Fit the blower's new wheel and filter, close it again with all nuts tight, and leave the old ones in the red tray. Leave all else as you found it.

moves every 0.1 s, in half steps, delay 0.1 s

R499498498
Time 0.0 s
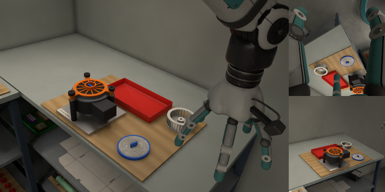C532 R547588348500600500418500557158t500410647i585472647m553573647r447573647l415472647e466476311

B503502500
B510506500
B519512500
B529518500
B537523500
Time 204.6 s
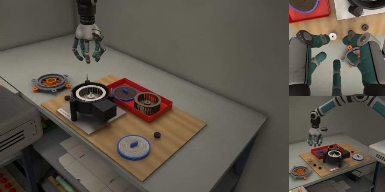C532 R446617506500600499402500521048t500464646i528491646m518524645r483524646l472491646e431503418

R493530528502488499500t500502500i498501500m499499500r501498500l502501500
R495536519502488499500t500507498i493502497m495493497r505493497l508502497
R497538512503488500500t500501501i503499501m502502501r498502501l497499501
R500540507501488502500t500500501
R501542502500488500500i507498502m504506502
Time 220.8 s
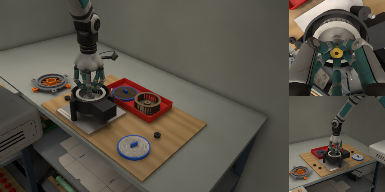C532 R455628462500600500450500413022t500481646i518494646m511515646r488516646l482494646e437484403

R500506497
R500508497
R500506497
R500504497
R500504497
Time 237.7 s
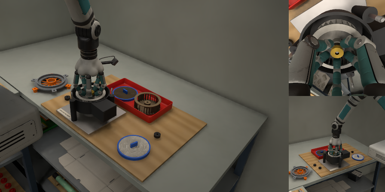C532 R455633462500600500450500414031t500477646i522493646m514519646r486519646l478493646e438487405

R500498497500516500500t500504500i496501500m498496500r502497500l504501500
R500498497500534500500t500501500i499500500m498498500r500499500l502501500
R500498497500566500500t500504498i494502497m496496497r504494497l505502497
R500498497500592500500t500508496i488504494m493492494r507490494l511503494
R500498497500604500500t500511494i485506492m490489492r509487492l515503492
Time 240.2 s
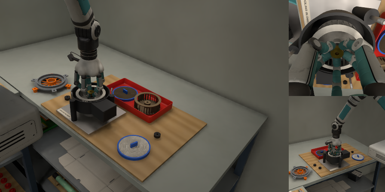C532 R455634462500600500600500494021t500482646i518495646m511515646r489515646l482494646e438487405

R500496497500606500500
R500496497500606500500
R500496497500608500500
R500496497502608499500
R500496497502606499500i487502493r510490492l514502493
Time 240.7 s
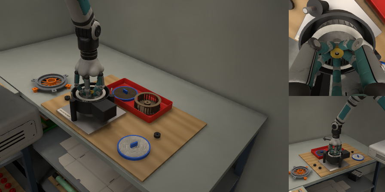C532 R455634462500600500539500408021t500482646i518494646m511515646r489515646l482494646e438487406

R500496497500586500500
R500496497500546500500
Rt500508495i489502494m491493494r508492494l511501494
Rt500507496i491502496m493495496r506494496l509501496
hold
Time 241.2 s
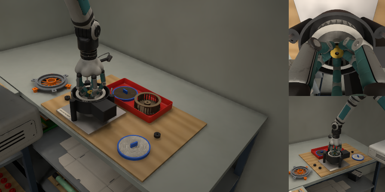C532 R455634462500600500490500400021t500481646i519494646m512515646r490515646l482494646e438487406

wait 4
Rt500504498i495501498m496497498r504496498l505500498
Rt500501500i499500500m499500500r500499500l501500500
R500496497500498500500t500499500i501500500m500501500r500501500l499500500
R500496497500490500500m500501500
R500496497501456502500t500499499i501500499m500501499r500501499l499499499
R500498497501420502500m501501499
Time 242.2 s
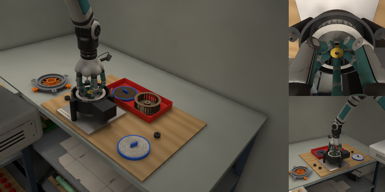C532 R455633462500600500498500400025t500480646i521494647m512517646r488516646l480494646e438487405

R500498497500402500500t500496500i504498500m503503500r498503500l496499500
R500498497500398500500r498503499
R500498497500398500500t500497500i503499500m501502500r498503500
R502498496500398500500m500501500l498499500
R500498497500398500500t500499500r499502501
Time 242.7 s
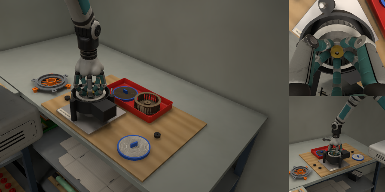C532 R455633462500600500584500445033t500475646i524492646m515520646r486520646l476493646e438487405

R500498497500398500500m501501501r499501501
R500498497500398500500
R500498497500398500500
R500496497501398502500
R500496497501404502500l500500501
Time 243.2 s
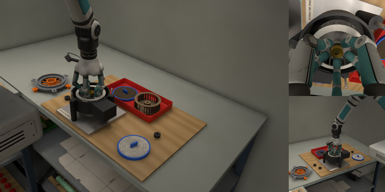C532 R455633462500600500596500527035t500475646i524492646m515520647r485521647l475492646e438487405

R500498497500440500500
hold
R500498497500496500500
hold
hold
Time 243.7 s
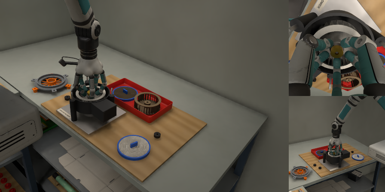C532 R455633462500600500580500560035t500475646i524492646m515521647r485521647l475492647e438487405

hold
hold
R500500497
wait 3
R500498497500502500500t500502501i498501501m498497500r502497500l504501500
Rt500504501i496501501m497496500r503496500l506502500
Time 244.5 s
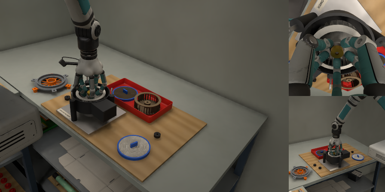C532 R455634462500600500580500560035t500475646i524492646m515520647r485521647l475492647e438487405

Rt500505500i496501500m497496500r503496500
R500498497500504500500t500506500i494502500m496496500r503496500l506502500
R500498497500516500500t500502499i497501499m498498499r501498499l503501499
R500498497500534500500t500505497i492503496m495493496r505493496l509503495
R500498497500564500500t500510494i485505491m490487490r509487491l516505490
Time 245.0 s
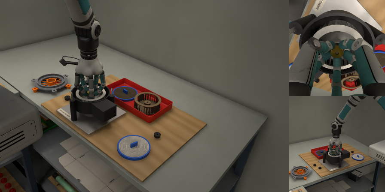C532 R455634462500600499587500549024t500481646i519494646m513516647r489516646l482494647e438487406

R500498497500590500500t500514492i481506488m486483487r512483488l520507487
R500496497502602499500t500513493i482506489m486485488
R500496497502604499500t500512493
R500496497500596500500r510485489
R502496496500576500500i483505490
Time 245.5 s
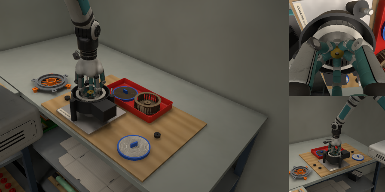C532 R455634462500600500593500463021t500482645i518495645m513515646r489515646l483494646e438488406

R502496496500562500500
R502496496500556500500
R502496496502556499500
R502496496502556499500m484487489l518506489
R500496497500556500500
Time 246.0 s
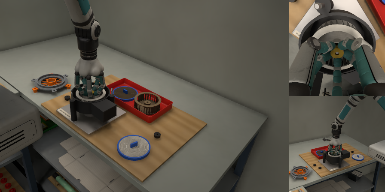C532 R455634462500600500560500420022t500481645i517493645m514514646r491516645l483496646e438487406

R502496496500556500500i484508489r507484490l518504489
R502496496500556500500i485510490m483488488r505482490l519501489
R500494497500556500500i487513490m486488489l520499489
R500494497500558500500i488515491m486489490r502481490l521497489
R500494497502558499500
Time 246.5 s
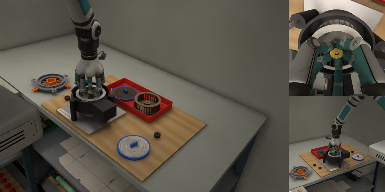C532 R456634462500600500512500401020t500481645i515489645m511513645r494517645l482498646e438488406

R500494497502546499500t500513493i489517491r500479490l522495489
R500496497500524500500
Ri489519490m485490490r498477490l522493488
hold
Ri490521490m484491490r497476489l523492487
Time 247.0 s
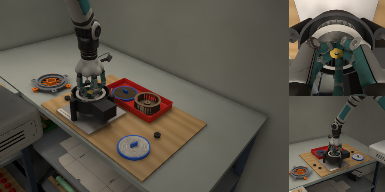C532 R456634462500600500492500400021t500481645i515489645m512513645r494518645l481498646e438488406

Rl523491488
Rt500510494i490515492m489491492r504483491l519496490
Rt500503498i496505497m494496497r506498497l507499497
Rt500499500i499499500m499499500r507505501l499501500
Rt500499500i500499500m499500500r506505500
Rt500499500m499500499r504504500l499500500
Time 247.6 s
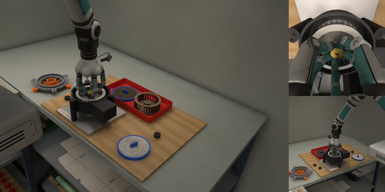C532 R455634462500600500492500400022t500481645i516489645m514514646r486513645l481497646e438487406

Rt500499500i501501500m499501499r502503499l499499500
Rt500497499i503501499m501502499r502504499l498499499
Rt500493500i508501500m503507500r498507500l493496500
R500494497t500490501i514500501m505510501r493508501l490494500
R500470497t500488501i514500501m506512501r490508501l489494500
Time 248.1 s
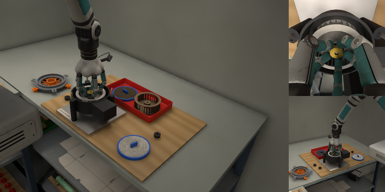C532 R456634462500600500491500400030t500476645i519489645m515516645r490521645l477496646e438487405

R499444498t500488501i513499501m507512501r490508501l489495501
R494436502500496500500t500488501i512498501m507511501r491509501l489495501
R486442508500488500500t500489500i512497500m507510500r492510500l489495500
R473454523500474500500t500489500i512497500m507510500r492510500l489496500
R459466536500462500500t500489500i511497500m507510500r492509500l489496500
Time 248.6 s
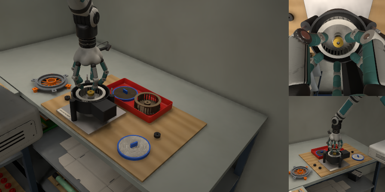C532 R453620464500600500498500400070t500456647i541486646m525534646r475535647l459487647e434480399

R450482543500458500500t500489500i511496500m507510500r493509500l489496500
R448490547501456502500t500489500i511496500m507510500r493509500l489496500
R446494548501456502500t500489500i511496500m507510500r493510500l489496500
R445496550500456500500t500489500i511496500m507509500r493510500l488496500
R443496548500456500500t500489500i511496500m507509500r493510500l488496500
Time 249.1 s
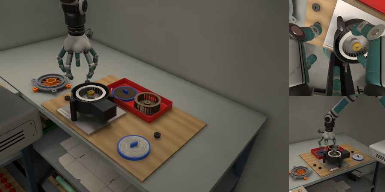C532 R441617475500600500533500406103t500440647i556482646m535548647r465547647l444482647e429482403

R443496548500456500500t500489500i511497500m507509500r493509500l489497500
R446496548501456502500t500489500i511497500m507510500r493509500l489497500
R446496548501458502500t500491500i510497500m506509500r494508500l490497500
R445500547501458502500
R443506548500456500500
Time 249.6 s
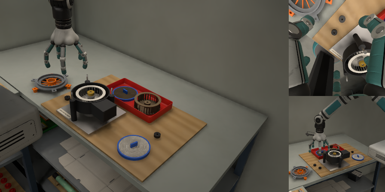C532 R424616491500600500571500430140t500422647i574476647m546563647r454563647l426476647e420491411

R445514547500456500500
R449524546501456502500
R456536541501456502500
R458544537501456502500
R460550533503458500500
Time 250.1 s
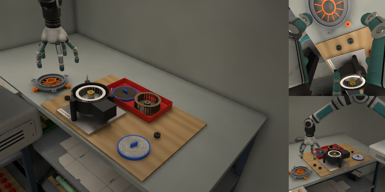C532 R411622503500600499592500462143t500420647i576475647m547565647r453564647l424475647e415501418

R461552532503458500500
R463552531500456500500
R465550529500458500500
R469544526503466500500
R477532520503476500500
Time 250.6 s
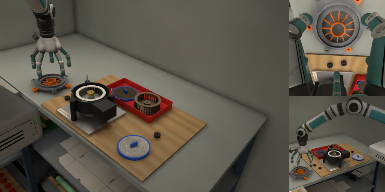C532 R400638513500600499600500505143t500420647i576475647m547565647r453564647l424475647e409523427

R487516510501488502500
hold
hold
hold
R500522497
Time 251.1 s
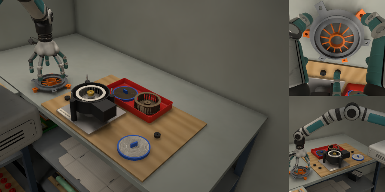C532 R398642515500600500599500513143t500420647i576475647m547565647r453564647l424475647e408526428

R499548498
R500554497
R500540497
R500522497502498499500
hold
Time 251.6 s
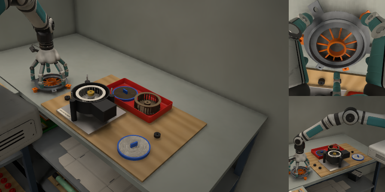C532 R398653515500600500599500513143t500420647i576475647m547565647r453564647l424475647e408536429

hold
hold
Rt500502500i499500500m499499500l501500500
Rt500506500i495502500m497496500r502497500l504501500
Rt500509500i492503500m495494500r504494500l507502500
Rt500510500i490503500m494492500r506492500l509503500
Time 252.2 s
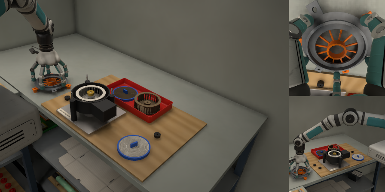C532 R397653515500600500599500513134t500426647i571477647m544561647r455561647l428476647e408536429

Rt500508500i490503500m494491500r506492500l510503500
Rt500503500i495501500m498496500r502497500l504501500
Rt500495500m498498500r502498500
Rt500502501i489504501m493491501r507491501l510503501
Rt500509501i481507500m488484500r512484500l518506500
Rt500511501i479508500m487483500r513483500l521507500
R500494497
R500478497
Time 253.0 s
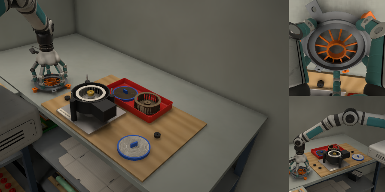C532 R397653515500600500599500513122t500430648i565478647m540555647r459556647l433477647e408535429

R502458496l520508500
R509436488500496500500
R518422481500490500500
R533412467500480500500
R546410455498472501500
